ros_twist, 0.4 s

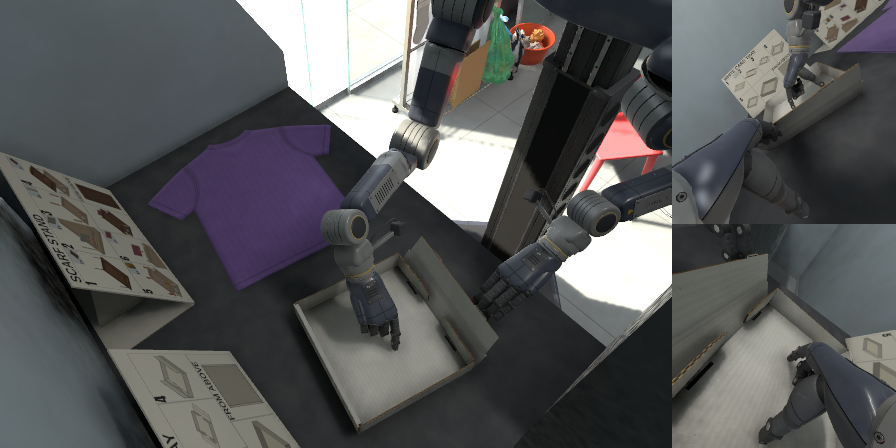R 525 54 772, 0 0 -100, 21 98 0, 74, tips 15 -13 123, 15 106 123, 6 44 75, -10 40 66, -21 39 60. L 325 179 818, 29 -3 -96, -95 13 -29, 96, tips 15 12 123, 21 -106 124, 4 -106 126, -12 -107 122, -28 -104 103. Base. Camera 841 357 1738, -34 -47 -82, -77 64 -4

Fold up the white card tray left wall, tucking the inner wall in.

right_twist: {linear: {x: 0.000, y: 0.000, z: 0.000}, angular: {x: 0.00, y: 0.00, z: 0.00}}
right_gripper: {position: 0.058}
right_thumb: {thumb_x: 0.000, thumb_y: 0.000, thumb_z: 0.000}
right_index: {index_x: 0.000, index_y: -0.019, index_z: 0.007}
right_middle: {middle_x: 0.000, middle_y: 0.000, middle_z: 0.000}
right_ring: {ring_x: 0.000, ring_y: 0.000, ring_z: 0.000}
right_little: {little_x: 0.000, little_y: 0.000, little_z: 0.000}
left_twist: {linear: {x: 0.020, y: -0.003, z: 0.010}, angular: {x: 0.00, y: -0.01, z: -0.02}}
left_gripper: {position: 0.096}
left_thumb: {thumb_x: 0.000, thumb_y: 0.000, thumb_z: 0.000}
left_index: {index_x: 0.000, index_y: 0.000, index_z: 0.000}
left_middle: {middle_x: 0.000, middle_y: -0.003, middle_z: -0.002}
left_ring: {ring_x: 0.000, ring_y: 0.000, ring_z: 0.000}
left_little: {little_x: 0.000, little_y: 0.000, little_z: 0.000}
cmd_vel: {linear: {x: 0.000, y: 0.000}, angular: {z: 0.000}}
